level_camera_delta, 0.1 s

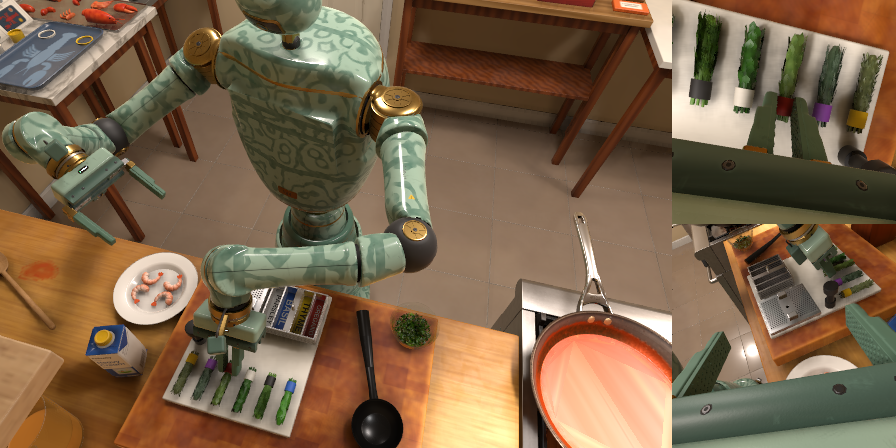R -356 581 465, 77 46 -44, -49 1 -87, 110. L -183 741 249, -12 91 -40, -96 -1 27, 15. Base. Camera 1740, 1 79 61, 100 -1 0

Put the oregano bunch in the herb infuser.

R500500500 L505471507500500500497 B500500500
